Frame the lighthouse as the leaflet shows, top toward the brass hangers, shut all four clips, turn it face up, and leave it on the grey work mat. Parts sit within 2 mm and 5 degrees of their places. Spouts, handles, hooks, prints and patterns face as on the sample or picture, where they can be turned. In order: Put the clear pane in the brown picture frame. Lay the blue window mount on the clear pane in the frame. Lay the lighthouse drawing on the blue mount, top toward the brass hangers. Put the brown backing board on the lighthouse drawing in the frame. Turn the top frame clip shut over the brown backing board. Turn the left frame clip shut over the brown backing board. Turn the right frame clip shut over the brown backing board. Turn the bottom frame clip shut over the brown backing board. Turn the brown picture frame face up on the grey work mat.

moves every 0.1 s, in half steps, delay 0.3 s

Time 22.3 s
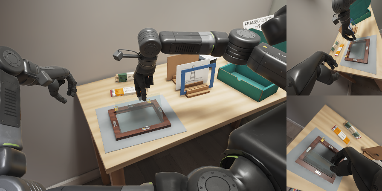C537 R496624410510592461470540587003t515539625i524557625m506556625r490543556l478542551e578577414 L436602384508598516456518412017t515469624i523437625m506438625r490460566l478461560e444589290

R500504504509500500500t500481499i500518500m501518500
R501504507508500502500t500482500i500517500m501517500r500500504
R501506507508502502500i500510500r500500502l500500502
R502508505508502502500m500506500r500500502l500500502
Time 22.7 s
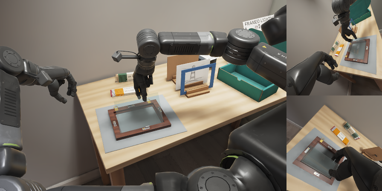C537 R496624412512593464471537588033t515524624i524571625m506571625r490541561l479539556e577576413 L436602384508598516456518412017t515469624i523437625m506438625r490460566l478461560e444589290

R500510504508500502500r500500502
R500510504508500502500m500499500
R502510505508500502500m500499500
R502512504510500503500r500499501
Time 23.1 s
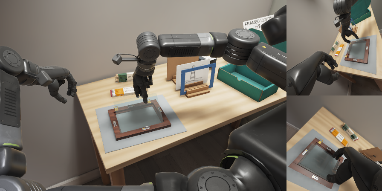C537 R495626413510595470471532590061t515509625i524584625m506585625r490541565l479539559e577576413 L436602384508598516456518412017t515469624i523437625m506438625r490460566l478461560e444589290

R502512504508500502500
R501514503508500502500
R500514504507500504500
R501516503509500505500
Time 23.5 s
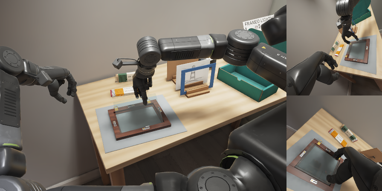C537 R495629414509596475470526592061t515509625i524584625m506585625r490540566l479539559e578577413 L436602384508598516456518412017t515469624i523437625m506438625r490460566l478461560e444589290

R502516504510500503500
R502520505510500503500
R500528509510500503500
R499532511508500502500e497510498
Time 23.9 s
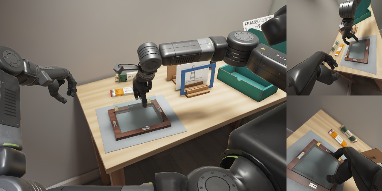C537 R494632415507598480470521593061t515509625i524584625m506585625r490540566l479539559e578579414 L436602384508598516456518412017t515469624i523437625m506438625r490460566l478461560e444589290

R500532509
R501528507
R502528505
R501524503
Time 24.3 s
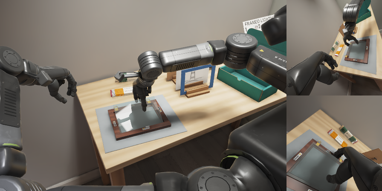C537 R493638418505599486469515594061t515509625i524584625m506585625r490540566l479539559e578581414 L436602384508598516456518412017t515469624i523437625m506438625r490460566l478461560e444589290

R501520503
R499512506
R499504511
R498496515
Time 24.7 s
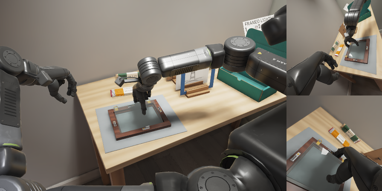C537 R493644419505599486469515594061t515509625i524585625m506585625r490540566l479539559e577583414 L436602384508598516456518412017t515469624i523437625m506438625r490460566l478461560e444589290

R498492515
R498480512
R500468509
R500472504
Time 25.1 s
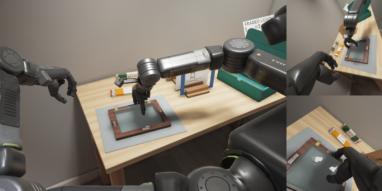C537 R492645421505599486469515594061t515509625i524584625m506585625r490540566l479539559e577585414 L436602384508598516456518412017t515469624i523437625m506438625r490460566l478461560e444589290

R503484502
hold
hold
hold
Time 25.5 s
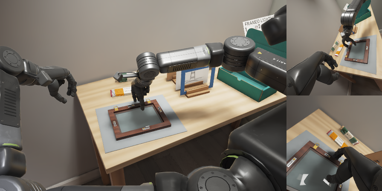C537 R492640423505599486469515594061t515509625i524584625m506585625r490540566l479539559e577583413 L436602384508598516456518412017t515469624i523437625m506438625r490460566l478461560e444589290

hold
R511482497t500502500i500497500m500497500
R524466498502500501500t500507500i500492500m500492500
R549448498t500511500i500488500m500488500e543464522
R573442500502498501500t500510500i500488500m500488500e563462531
R591440506502498501500t500510500i500488500m500488500e581458535
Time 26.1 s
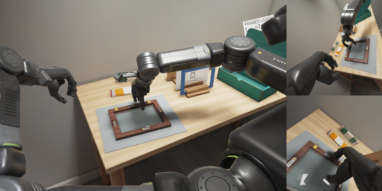C537 R492640422505599486470515594060t515509625i524584625m506584625r490540566l479539559e577583414 L436602384508598516456518412017t515469624i523437625m506438625r490460566l478461560e444589290

R597442511502498501500t500510500i500489500m500489500
R601446520502498501500t500511500i500494500m500495500
R599450524t500505500i500496500m500496500
R599456533502498501500m500499500
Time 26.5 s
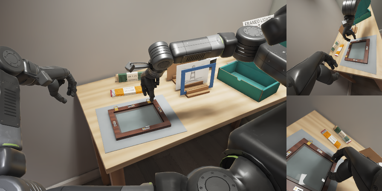C537 R504630423505599488469513594035t515520625i524570626m506570625r490540566l479539559e589576419 L437602384508598516456518412017t515469624i523437625m506438625r490460566l478461560e444589290

R597456539t501505498i500496499m500496499r500500499e599482512
R597460548t500502500i500499500m500499500
R597460553503498499500
R593466559i500502500
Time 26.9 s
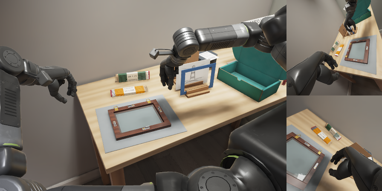C537 R523620428503599489467511594020t515529625i524563626m506563625r490540566l479539559e608571424 L437602384508598516456518412017t515469624i523437625m506438625r490460566l478461560e444589290

R588470564m500501500
R582474570502498501500r500500501e581504491
R580480573e576504488
R576488577e567508487
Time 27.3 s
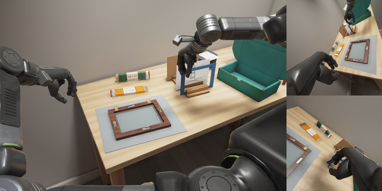C537 R541613438503600491466510594017t515531625i524562626m506562625r490540566l479539559e628569425 L437602384508598516456518412017t515469624i523437625m506438625r490460566l478461560e444589290

R567498572502500501500
R546508553
R526514531
R511512513
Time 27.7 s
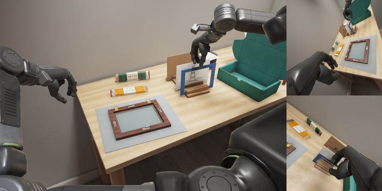C537 R557609452503600491465509593018t515531625i524563625m506563625r490540566l479539559e642571423 L437602384508598516456518412017t515469624i523437625m506438625r490460566l478461560e444589290

R506506506
hold
hold
hold
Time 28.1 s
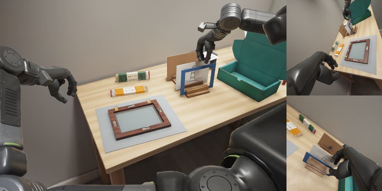C537 R563611460503600492465508593018t515531625i524563625m506563625r490540566l479539559e647573422 L437602384508598516456518412017t515469624i523437625m506438625r490460566l478461560e444589290

hold
hold
R499498497
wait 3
R503510499502498501500
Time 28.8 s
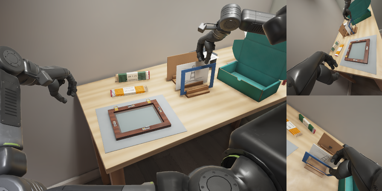C537 R563612460503600492465508593018t515531625i524563625m506563625r490540566l479539559e647573422 L437602384508598516456518412017t515469624i523437625m506438625r490460566l478461560e444589290

R504520498
R504528498
R504526498
R504526498
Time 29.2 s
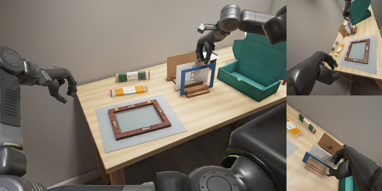C537 R563613460502600493465508593018t515531625i524563625m506563625r490540566l479539559e647574422 L437602384508598516456518412017t515469624i523437625m506438625r490460566l478461560e444589290

R502522497
hold
hold
R503498499
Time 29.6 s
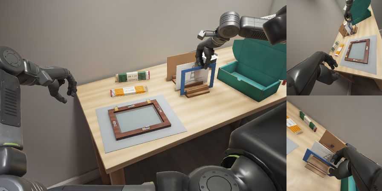C537 R563619460502600493464508593018t515531625i524563625m506563625r490540566l479539559e648576422 L437602384508598516456518412017t515469624i523437625m506438625r490460566l478461560e444589290

Rt500507499i500496500m500495500
hold
Ri500496500m500495500
Rt500504500i500495500m500495500
Rt500503500m500495500
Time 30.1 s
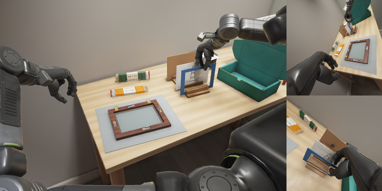C537 R563620460502600493464507593013t515533625i524561625m506561625r490540566l479539559e648577422 L437602384508598516456518412017t515469624i523437625m506438625r490460566l478461560e444589290

Rt500503500i500495500m500495500
Rt500504500i500495500m500495500
Rt500499500i500495500m500499500
Rt500503498i499499499m500498498r500500499
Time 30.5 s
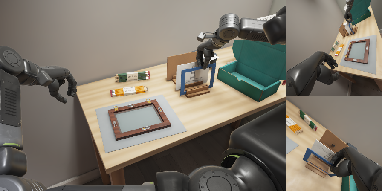C537 R563620460502600493464507593002t515539624i524556625m506555626r490540566l479539559e648577422 L437602384508598516456518412017t515469624i523437625m506438625r490460566l478461560e444589290

Rt501510496i499498498m499496497r500500498l500500498
Rt502517494i498496497m499493496r500500497
Ri499495498r500500497l501500497
Rt502514495i499494498r500500497
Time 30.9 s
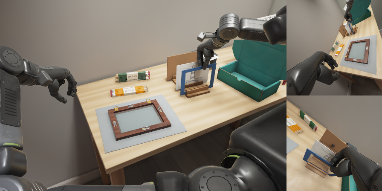C537 R563620460502600493465507593000t515538624i524553625m507553625r490540566l479539559e648577422 L437602384508598516456518412017t515469624i523437625m506438625r490460566l478461560e444589290

Rr500500497l501501498
Rr500500497l500500498
Rr500500497l500500498
hold
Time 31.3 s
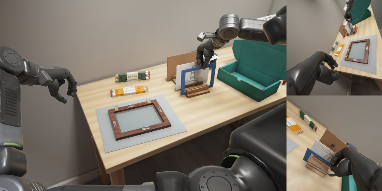C537 R563620460502600493464507593000t515541624i524553625m506553625r490540562l479539556e648577422 L437602384508598516456518412017t515469624i523437625m506438625r490460566l478461560e444589290

R503496499r500501497l500501498
R502482501
R502464501
R497448501t501513495r499501499l500501498
R492444498e484470500
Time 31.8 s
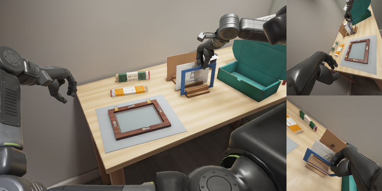C537 R563620460502600493464507593000t515541624i524553625m506553625r491540559l479540554e648577422 L437602384508598516456518412017t515469624i523437625m506438625r490460566l478461560e444589290

R468452484497496498500
R440462468493494496500r500501499
R415476452490490494500
R406488447490490494500
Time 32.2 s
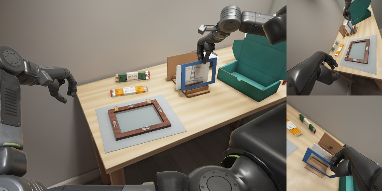C537 R562612460502600493464507593000t515541624i524553625m506553625r490541557l478541551e647574422 L437602384508598516456518412017t515469624i523437625m506438625r490460566l478461560e444589290

R405496444489490496500r500502499e404484508
R407500445489492496500e405484501
R405500444490492497500
R405504444490492497500
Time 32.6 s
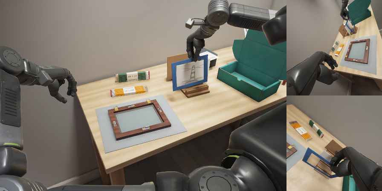C537 R548607452506599487460514590000t515541624i524553625m506553625r490542556l478541551e633569425 L436602384508598516456518412017t515469624i523437625m506438625r490460566l478461560e444589290

R405508444491490495500
R406510447491490495500
R407512445491490495500e395500475
R409514446489492496500e399500468
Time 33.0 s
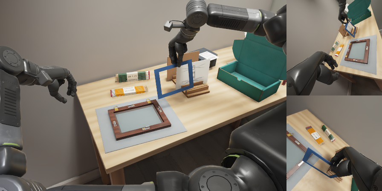C537 R529607441510598481455522587000t515541624i524553625m506553625r490543556l478541551e614567424 L436602384508598516456518412017t515469624i523437625m506438625r490460566l478461560e444589290

R409516446490492494500
R409518446491490495500
R415524447491490495500
R423526454491490495500
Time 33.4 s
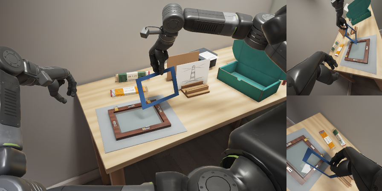C537 R511610431516596475451530582000t515541624i524553625m506553625r490543556l478541551e595567420 L436602384508598516456518412017t515469624i523437625m506438625r490460566l478461560e444589290

R445526467491492495500
R470522481
R489512491497498501500
R498506496
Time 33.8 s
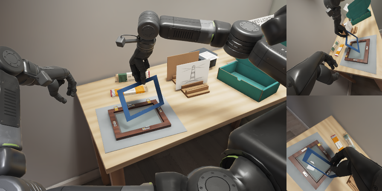C537 R493614421522593470447537576000t515541624i524553625m506553625r490543556l478541551e575570410 L436602384508598516456518412017t515469624i523437625m506438625r490460566l478461560e444589290

hold
R501500498500500500500
hold
hold
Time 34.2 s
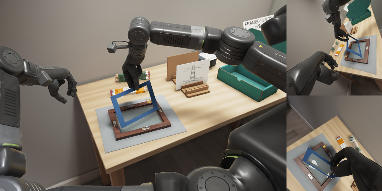C537 R489618418524592468446540574000t515541624i524553625m506553625r490543556l478541551e570573407 L437602384508598516456518412017t515469624i523437625m506438625r490460566l478461560e444589290

hold
hold
hold
hold
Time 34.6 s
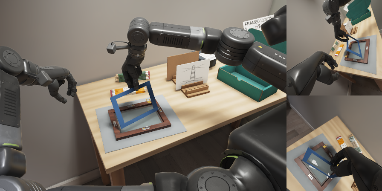C537 R489618418524592468446540574000t515541624i524553625m506553625r490543556l478541551e569573406 L436602384508598516456518412017t515469624i523437625m506438625r490460566l478461560e444589290

R504496500
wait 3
R505504498502498504500
R506512497503496506500
R506516497503498506500
R507516495502502504500
R508512493502506501500
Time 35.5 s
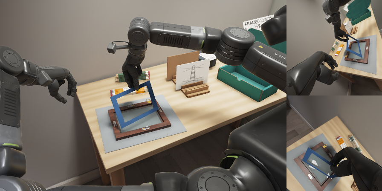C537 R489618418523592468445539574000t515541624i524553625m506553625r490543556l478541551e570573407 L436602384508598516456518412017t515469624i523437625m506438625r490460566l478461560e444589290

R510508490500508500500e505496503
R514502487500514500500
R520498481500520500500
R526498478500528500500
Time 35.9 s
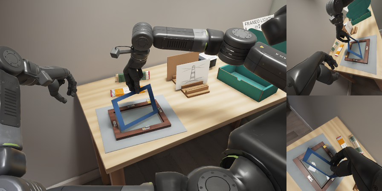C537 R489622417520593470445536575000t515541624i524553625m506553625r490543556l478541551e573575410 L436602384508598516456518412017t515469624i523437625m506438625r490460566l478461560e444589290

R527498476500530500500
R524498477500528500500
R522498482500522500500
R516500488500514500500
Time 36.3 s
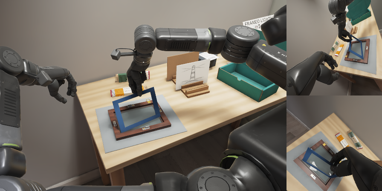C537 R492622414517593468455536581000t515541624i524553625m506553625r490543556l478541551e576573411 L436602384508598516456518412017t515469624i523437625m506438625r490460566l478461560e444589290

R511504493499508502500
hold
hold
hold
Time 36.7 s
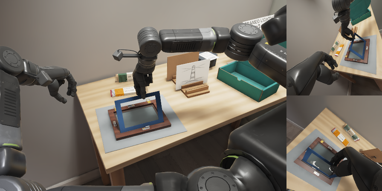C537 R496622411511593466468536588000t515541624i524553625m506553625r490543556l478541551e578572413 L436602384508598516456518412017t515469624i523437625m506438625r490460566l478461560e444589290

Rt500510497i498495498m500495498
R502500501t500503499i499498499m500498499
Rt500499500i500501500m500501500
R503500499498500499500t500499500m500501500
R503496499t500498500i501502500m500502500
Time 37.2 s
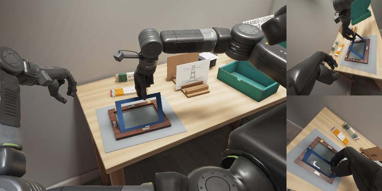C537 R496623410510593465469536588000t515541624i523553625m506553625r490543556l478541551e579573413 L436602384508598516456518412017t515469624i523437625m506438625r490460566l478461560e444589290

R503494499499500497500t500498500i500503500m500503500
R501496503501502498500t500494500i500506500m500507500r500499501l500499501
R502500505503502499500t500488500i500511500m500512500r500499502l501498503
R501504507504502500500t500484500i500515500m500516500r500498506l500498505
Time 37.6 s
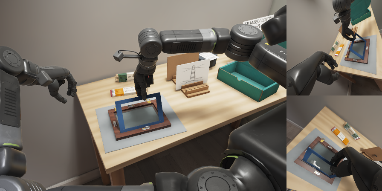C537 R496623410511593464469537587002t515538624i524555625m506555625r490543556l478541551e579573413 L436602384508598516456518412017t515469624i523437625m506438625r490460566l478461560e444589290

R501504507506500501500t500481500i500517500m500517500r500499504
R499506506506500501500t500481500i500519500m500518500r500498506
R500508504506500501500r500499505l501500502
R500508504506500501500
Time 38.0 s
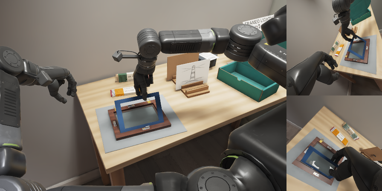C537 R496624412511593466470536589028t515525624i524568625m506569625r490542560l478539554e578573413 L436602384508598516456518412017t515469624i523437625m506438625r490460566l478461560e444589290

R502508505508500502500l501500502
R502508505507500504500m500501500r500500501l500500502
R502510505507500504500
R500512504508500502500l500500502
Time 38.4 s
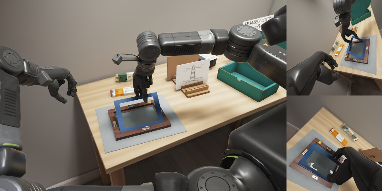C537 R495626413510595470470532590059t515510624i524584625m506584625r490540565l479539557e578573413 L436602384508598516456518412017t515469624i523437625m506438625r490460566l478461560e444589290

R500512504508500502500
R500514504508500502500
R502514504507500504500
R502514504510500503500
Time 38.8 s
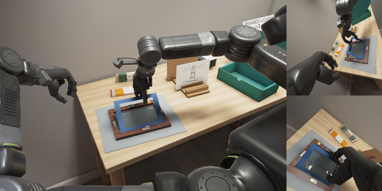C537 R495628414509596475470527591060t515509624i524584625m506584625r490540566l479539559e578574413 L436602384508598516456518412017t515469624i523437625m506438625r490460566l478461560e444589290

R502516504510500503500e498500499
R499522506510500503500e495502497
R499530506510500503500
R500534509508500502500
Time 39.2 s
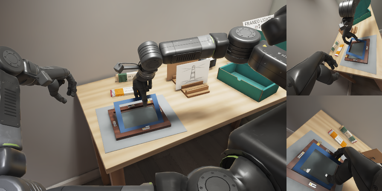C537 R494631416507598480469521593060t515509624i524584625m506584625r490540566l479539560e578575413 L436602384508598516456518412017t515469624i523437625m506438625r490460566l478461560e444589290

R500534509
R500530509
R502528505
R501526503
